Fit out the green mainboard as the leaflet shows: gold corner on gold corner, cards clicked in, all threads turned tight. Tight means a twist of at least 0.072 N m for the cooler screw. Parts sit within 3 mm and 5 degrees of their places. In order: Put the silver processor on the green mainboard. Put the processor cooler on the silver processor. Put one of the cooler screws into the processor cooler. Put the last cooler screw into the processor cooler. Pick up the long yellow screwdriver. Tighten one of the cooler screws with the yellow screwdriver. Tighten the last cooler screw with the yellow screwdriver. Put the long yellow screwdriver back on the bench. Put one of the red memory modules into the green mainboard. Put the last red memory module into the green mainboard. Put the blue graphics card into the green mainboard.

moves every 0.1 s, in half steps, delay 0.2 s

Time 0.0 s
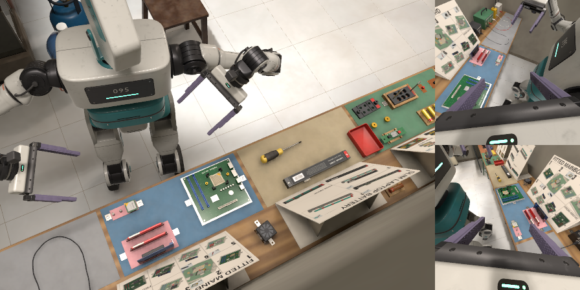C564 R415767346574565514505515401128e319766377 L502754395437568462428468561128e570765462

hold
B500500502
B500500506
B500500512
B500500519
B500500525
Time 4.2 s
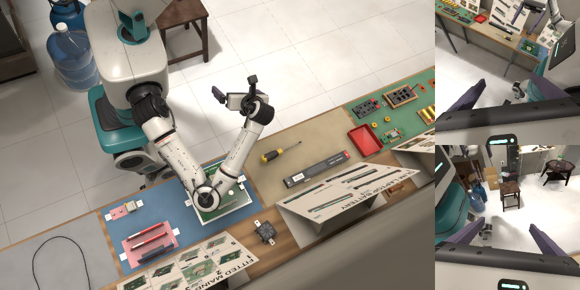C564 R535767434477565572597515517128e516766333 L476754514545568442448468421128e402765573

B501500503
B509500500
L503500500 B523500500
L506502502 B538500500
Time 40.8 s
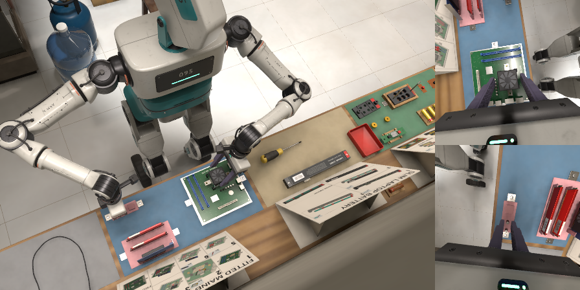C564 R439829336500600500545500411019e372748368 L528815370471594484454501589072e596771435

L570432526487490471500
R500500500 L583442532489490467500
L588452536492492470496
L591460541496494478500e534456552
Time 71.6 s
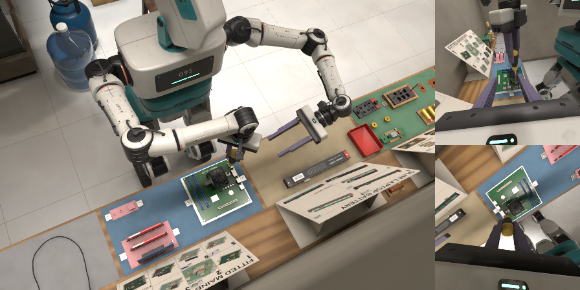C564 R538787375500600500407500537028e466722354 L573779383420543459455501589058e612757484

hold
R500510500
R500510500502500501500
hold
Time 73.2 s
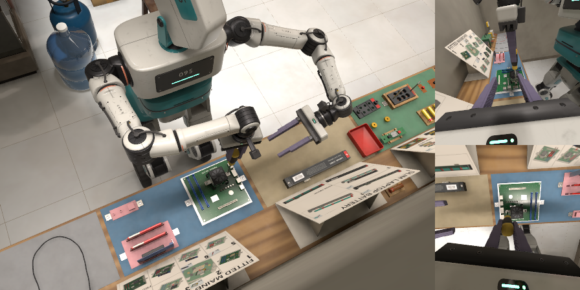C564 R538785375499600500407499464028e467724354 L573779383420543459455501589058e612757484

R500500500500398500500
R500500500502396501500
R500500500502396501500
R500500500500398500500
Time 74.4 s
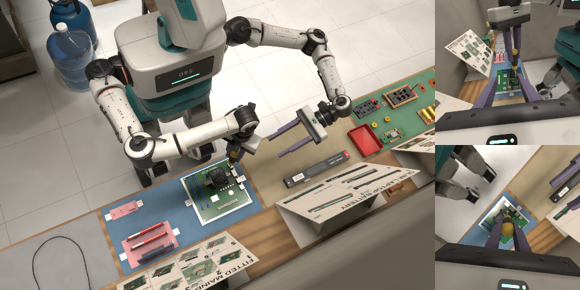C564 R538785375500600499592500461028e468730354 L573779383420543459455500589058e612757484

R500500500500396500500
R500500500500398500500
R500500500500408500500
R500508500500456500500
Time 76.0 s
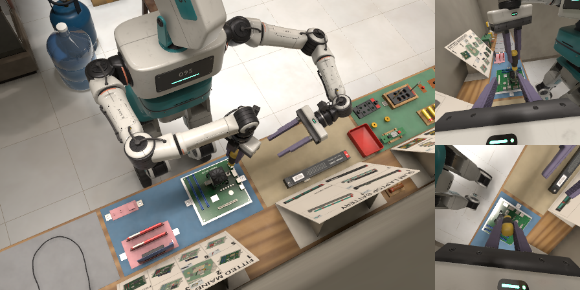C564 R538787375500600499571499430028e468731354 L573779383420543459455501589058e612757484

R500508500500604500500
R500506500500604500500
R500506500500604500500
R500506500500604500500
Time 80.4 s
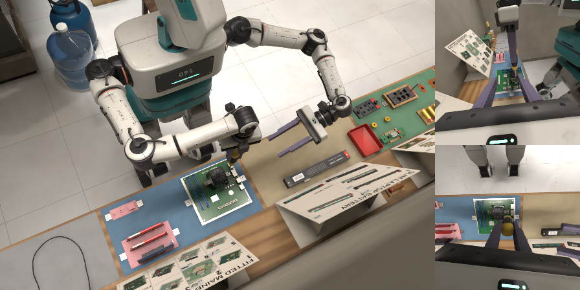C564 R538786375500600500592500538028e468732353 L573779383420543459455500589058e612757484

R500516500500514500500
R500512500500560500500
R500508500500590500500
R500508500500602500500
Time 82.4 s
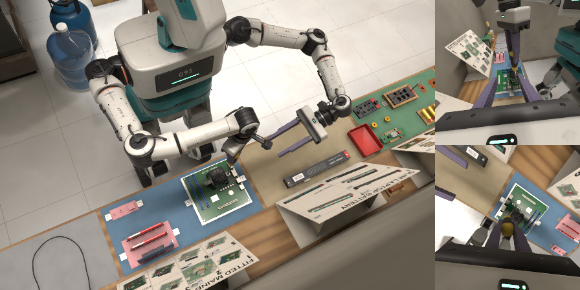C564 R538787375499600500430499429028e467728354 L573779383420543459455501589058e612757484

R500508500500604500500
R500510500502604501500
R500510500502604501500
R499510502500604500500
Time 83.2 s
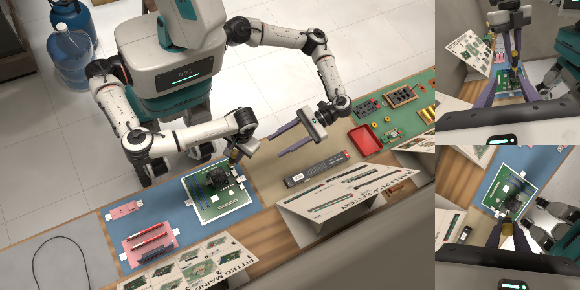C564 R538787375500600500428500569028e466724354 L573779383420543459455501589058e612757484

hold
R500502500502488501500
R500496500502472501500
R499492502500442500500
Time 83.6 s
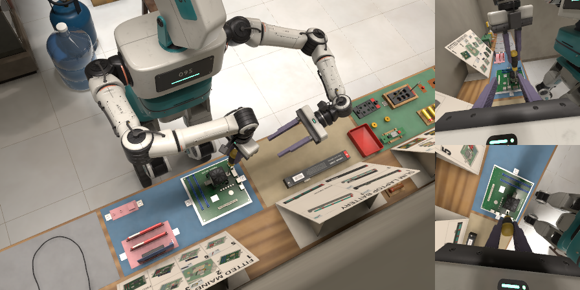C564 R538787375500600500434500575028e466724354 L573779383420543459455501589058e612757484

R499492502500412500500
R500498500500400500500
R500500500500398500500
R500500500500396500500
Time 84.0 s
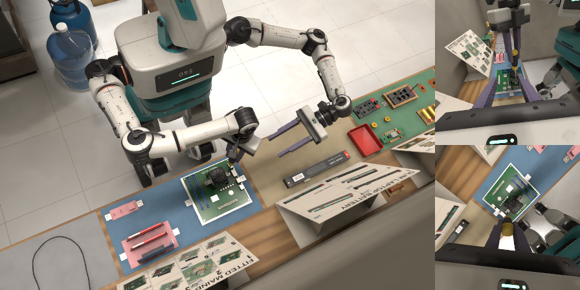C564 R538786375500600500409500541028e466725354 L573779383420543459455501589058e612757484

R500500500500396500500
R500500500500398500500
R500500500500398500500
R500500500500396500500
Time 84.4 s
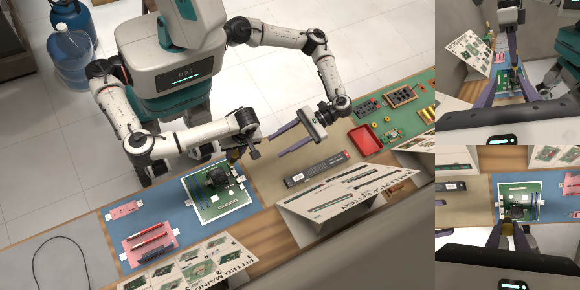C564 R538786375499600500407499464028e467727354 L573779383420543459455501589058e612757484

R500500500500396500500
R500500500500398500500
R500498500500398500500
R500498500500398500500
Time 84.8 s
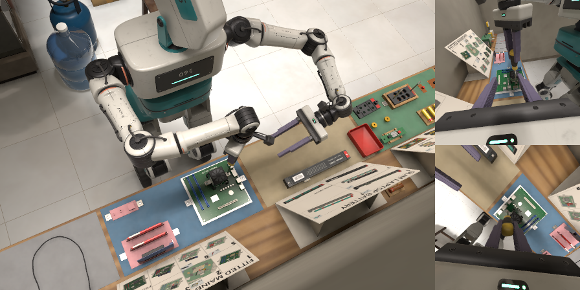C564 R538786375499600500460499408028e468729354 L573779383420543459455500589058e612757484

R500500500502398501500
R500500500502396501500
R500500500500396500500
R500500500500398500500
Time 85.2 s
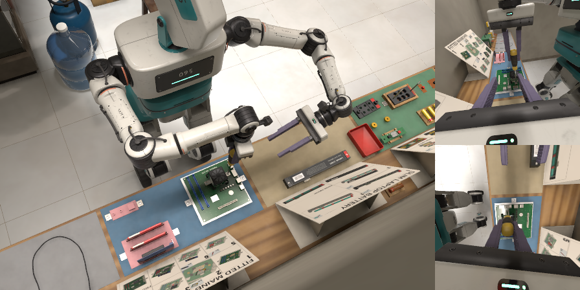C564 R538786375499600499537500407028e468730354 L573779383420543459455500589058e612757484

R501500498500398500500
R501500498500396500500
R500500500500396500500
R499500502500398500500
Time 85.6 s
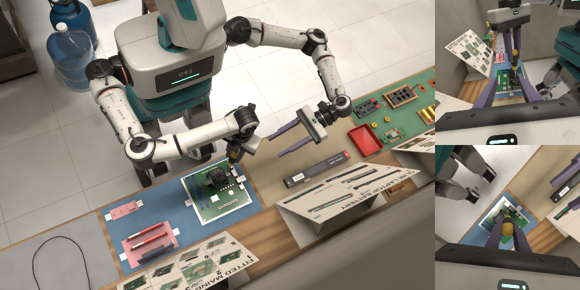C564 R538786375500600499592500461028e468732353 L573779383420543459455500589058e612757484

R500500500500398500500
R500498500500396500500
R500500500500406500500
R500508500499456502500
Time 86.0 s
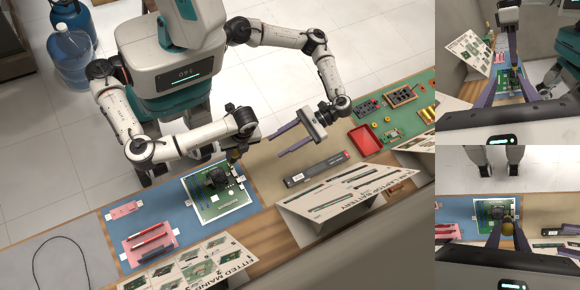C564 R538786375501600499592500538028e467733353 L573779383420543459455500589058e612757484

R500516500499514502500
R500512500500560500500
R500510500500590500500
R500510500500602500500
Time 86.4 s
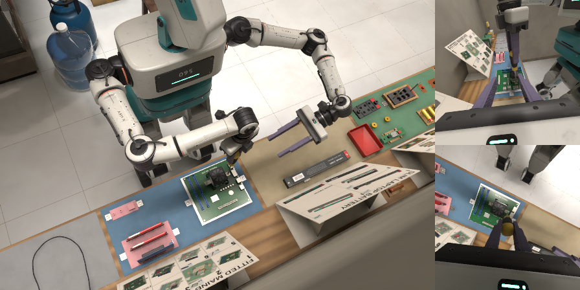C564 R538787375500600499575500567028e468734353 L573779383420543459455501589058e612757484

R500510500500604500500
R500510500501604498500
R500510500501604498500
R500510500500604500500
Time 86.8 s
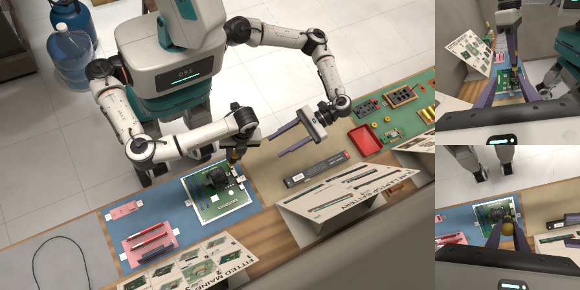C564 R538787375500600499600500501028e468733353 L573779383420543459455501589058e612757484

R500510500500604500500
R500510500500604500500
R498510499500604500500
R498510499500604500500
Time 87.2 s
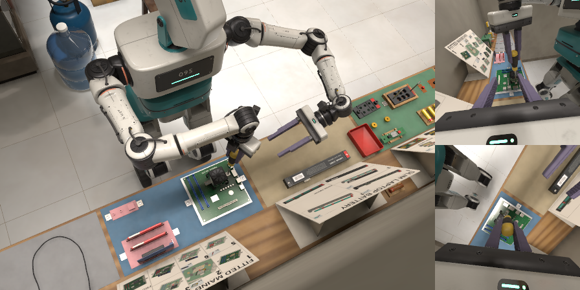C564 R538787375500600499571499430028e468732354 L573779383420543459455501589058e612757484

R498510499500604500500
R500510500500606500500
R500510500500606500500
R500510500500604500500
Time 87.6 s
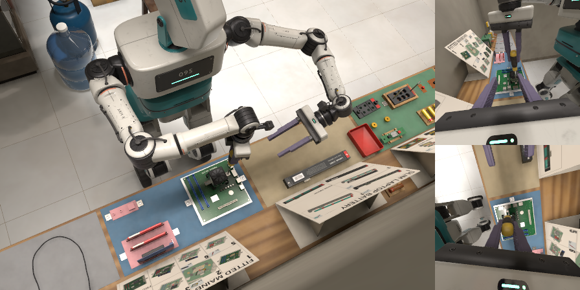C564 R538787375499600499501499400028e468730354 L573779383420543459455501589058e612757484

R500510500500604500500
R498510499500604500500e497506498
R498510499502604501500
R498510499502604501500
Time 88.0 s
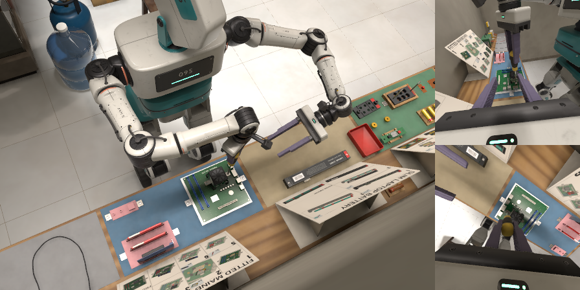C564 R538787375499600499430499429028e468729354 L573779383420543459455501589058e612757484

R500510500500604500500
R500510500500604500500
R500510500502604501500
R500510500502604501500
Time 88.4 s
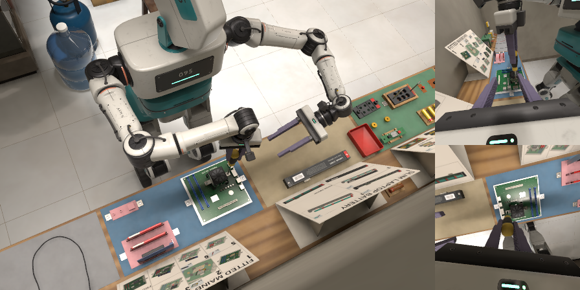C564 R538787375500600500400500499028e467728354 L573779383420543459455501589058e612757484

R500510500500598500500
R500510500500560500500
R500510500502522501500
hold
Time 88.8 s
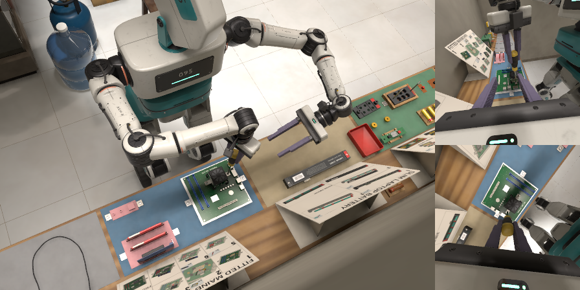C564 R538787375500600500427500569028e466726354 L573779383420543459455501589058e612757484

hold
R499502502500488500500
R499496502500472500500
R500494500502442501500
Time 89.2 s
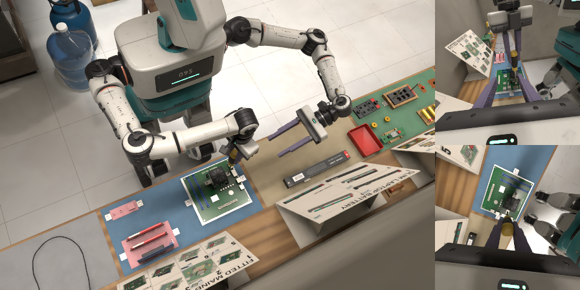C564 R538787375500600500434500575028e467726354 L573779383420543459455501589058e612757484

R500494500502412501500
R500498500500398500500
R500500500500396500500
R500500500500396500500
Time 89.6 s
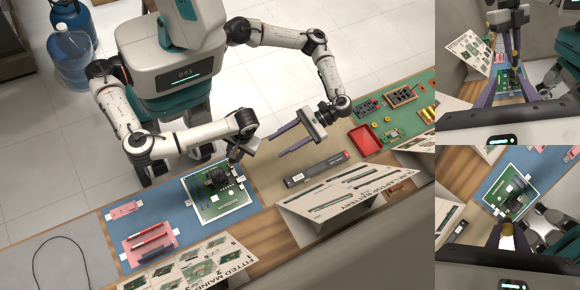C564 R538786375499600501409499541028e467727354 L573779383420543459455500589058e612757484

R500498500500394500500
R500500500500394500500
R500502500501406498500
R500508500501456498500
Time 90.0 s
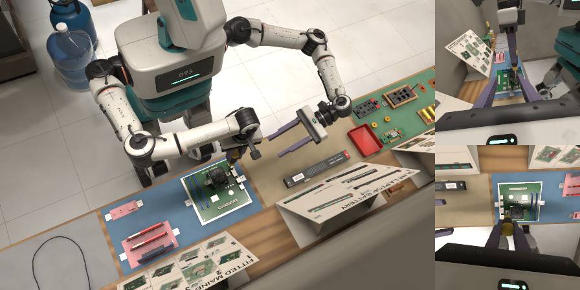C564 R538786375499600500407499462028e468729354 L573779383420543459455500589058e612757484

R500514500500512500500
R500512500500552500500
R500510500500576500500
R500510500500586500500
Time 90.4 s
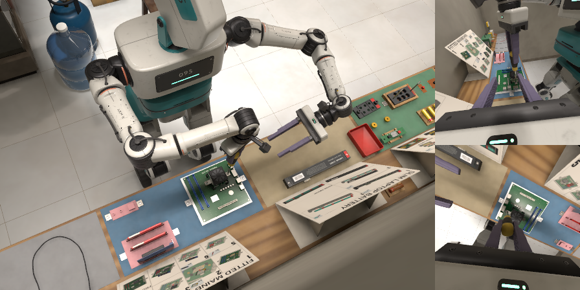C564 R538787375499600500426500433028e467730354 L573779383420543459455501589058e612757484

R500510500500588500500
R500510500502588501500
R500510500502588501500
R500510500500588500500
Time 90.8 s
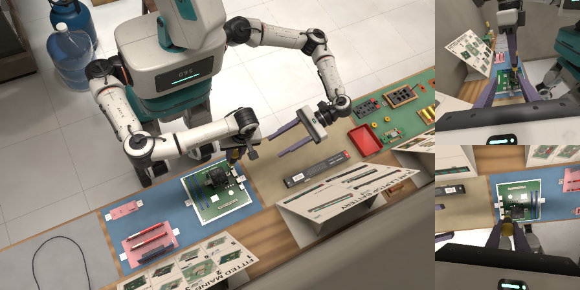C564 R538787375500600500401500487028e467729354 L573779383420543459455501589058e612757484

R500510500500582500500
R500510500502552501500
R500510500502522501500
hold
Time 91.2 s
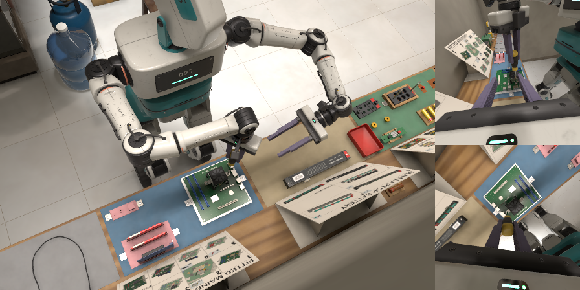C564 R538787375500600500412500547028e467727354 L573779383420543459455501589058e612757484

hold
R498502499502492501500
R498496499502476501500
R499494502500442500500
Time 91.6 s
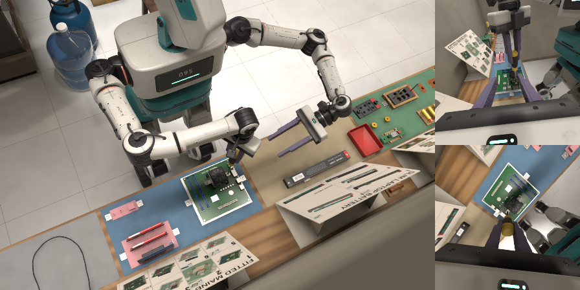C564 R538787375500600500416500554028e467727354 L573779383420543459455501589058e612757484

R499494502500412500500
R500498500500400500500
R501500498500398500500
R500500500500396500500
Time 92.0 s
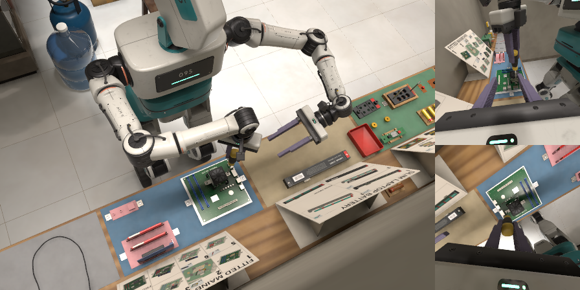C564 R538786375499600500401499515028e467728354 L573779383420543459455501589058e612757484

R500498500500396500500
R500500500500398500500
R500500500500398500500
R500500500500396500500
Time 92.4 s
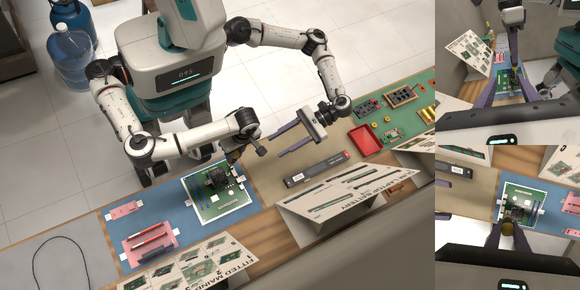C564 R538786375499600500420499440028e468729354 L573779383420543459455501589058e612757484

R500500500500396500500
R500500500500396500500
R500500500502396501500
R500500500502398501500
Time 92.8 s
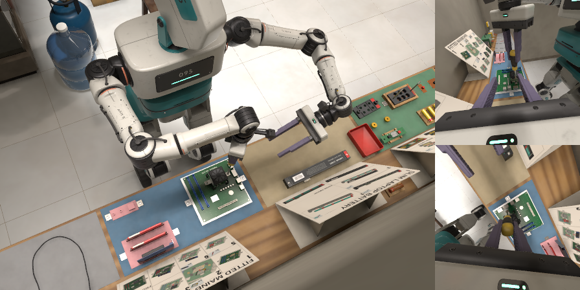C564 R538786375499600499487499401028e468731354 L573779383420543459455500589058e612757484

R500500500500398500500
R500498500500396500500
R500498500500396500500
R500500500500396500500
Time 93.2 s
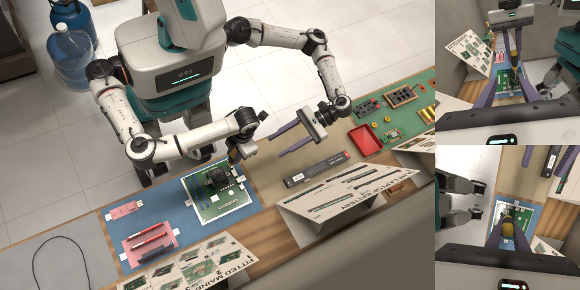C564 R538787375499600499561500421028e468732354 L573779383420543459455500589058e612757484

R500496500500404500500
R500472500500442500500e496474502
R498450499500478500500e498456506
R493454495500482500500e495464504
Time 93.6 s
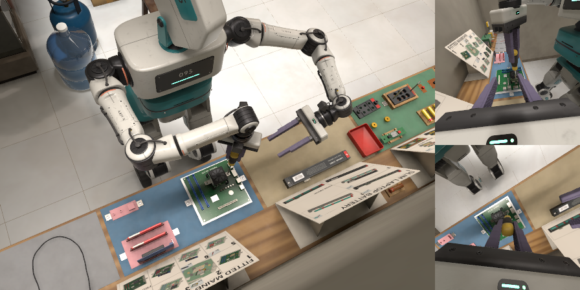C564 R538786375500600499599500487028e468733353 L573779383420543459455500589058e612757484

R486470492500474500500e484470498
R477480488500468500500e473472493
R470486486502464501500e471484489
R469494485502462501500
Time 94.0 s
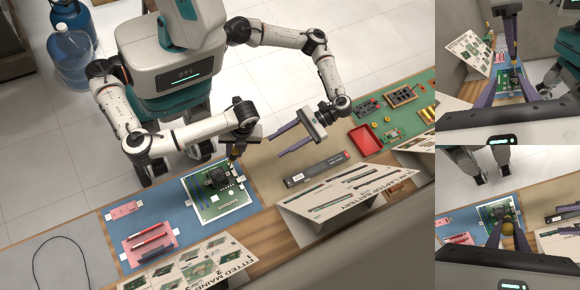C564 R537777374501600499600500506028e466725354 L573779383420543459455500589058e612757484

R467498484500462500500
R466502483499464502500
R467504484499464502500
R469506485500464500500e465492490
